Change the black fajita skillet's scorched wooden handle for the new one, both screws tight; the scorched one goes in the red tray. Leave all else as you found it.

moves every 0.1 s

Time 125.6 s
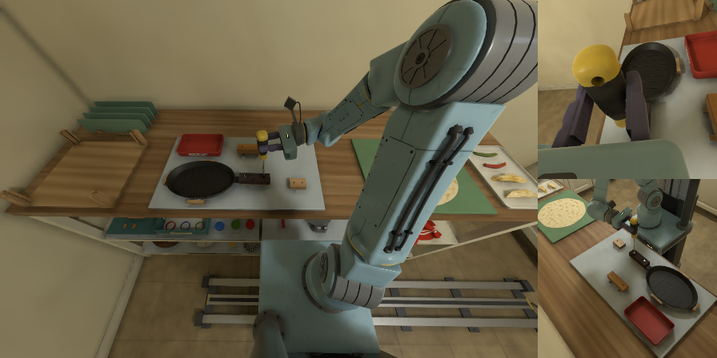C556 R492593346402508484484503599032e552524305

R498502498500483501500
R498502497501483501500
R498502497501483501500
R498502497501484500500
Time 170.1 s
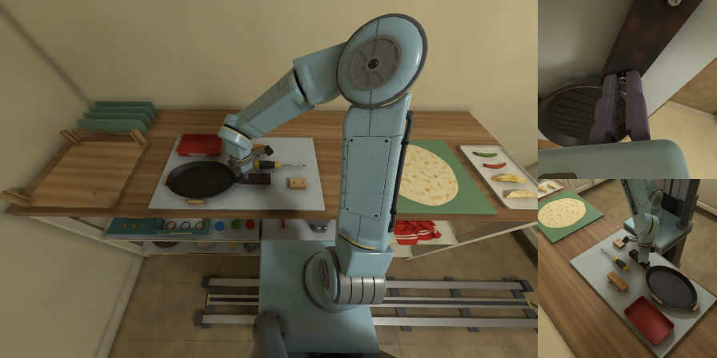C556 R479634342500600500568500427008e538532319

R501499502500446500500
R501499502500447500500
R500500502500453500500
R500500501500460500500
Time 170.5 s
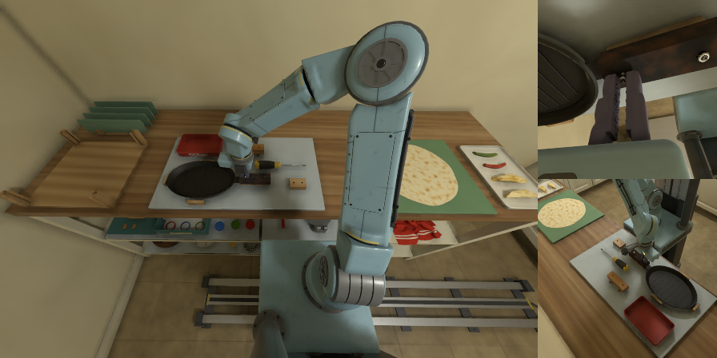C556 R479633343500600500600500494008e543535324

R500499501500476500500
R500497500500492500500
R500495500
R500495500
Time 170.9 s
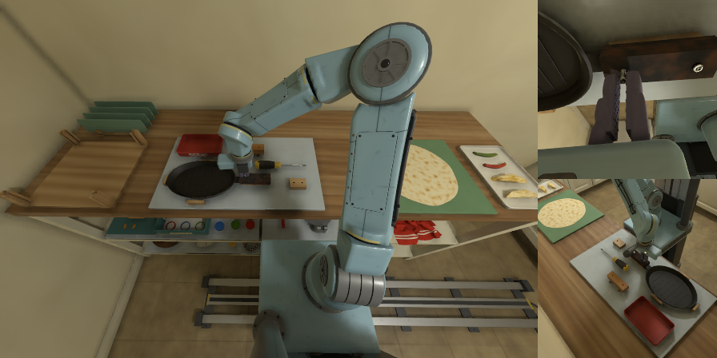C556 R479632343500600500600500508008e545536325

R500497500
hold
hold
R500490500
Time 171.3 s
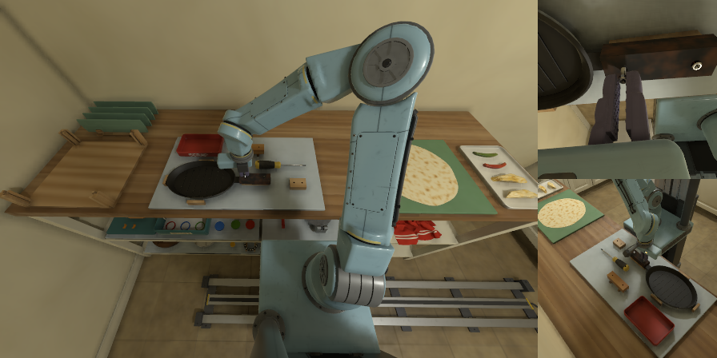C556 R479631343500600500600500508008e545536325

R500482501500503500500
R499486507500518500500
R497495514499536500500
R496500517499545500500e491500499
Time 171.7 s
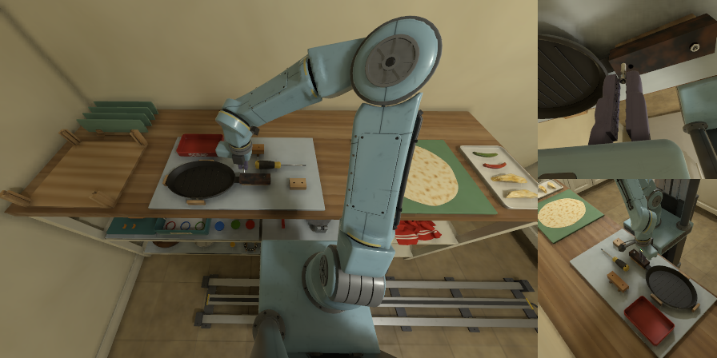C556 R479626347500600499596500471008e544533322

R496500517500547500500e490500499
R496499518501547500500e489500498
R496499518501547500500
R497500518500547500500
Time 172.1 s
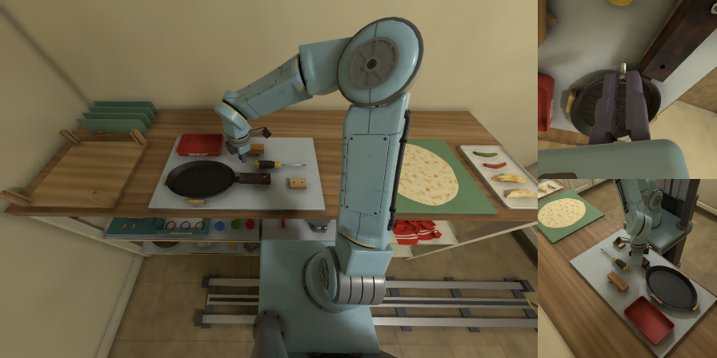C556 R477625355500600500553500415008e539533321

R497500517500547500500
R496500517500548500500
R496500518500548500500
R497500518499547499500
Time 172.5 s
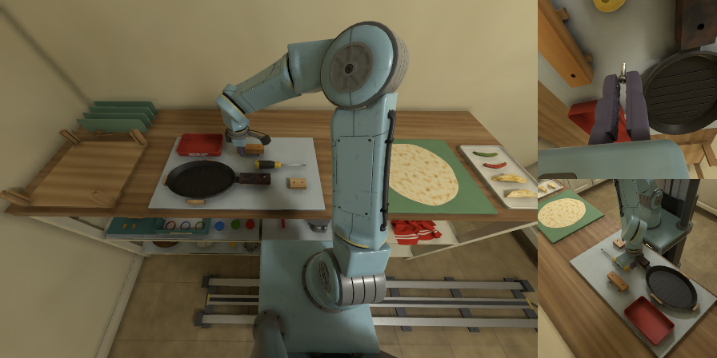C556 R476625363500600500483500401008e534534321

R497500518499547499500
R496500517500548500500
R496500517500548500500
R496499518500547500500e489505504
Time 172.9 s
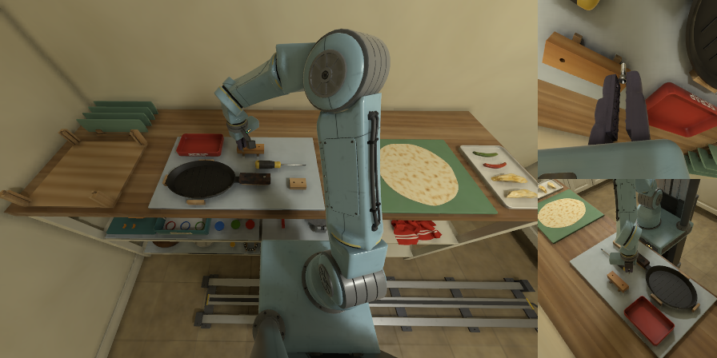C556 R474625370500600500422500437008e528535322

R496500518500547500500e489506505
R497500518500547500500
R496500518500547499500
R496500518500548499500
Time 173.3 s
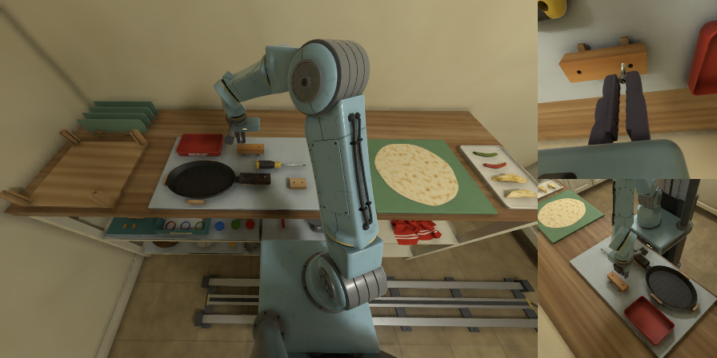C556 R473625378500600500400500505008e522538323

R497502517500545500500
R498508511500531501500
R499512506500517500500
R500508503500508500500
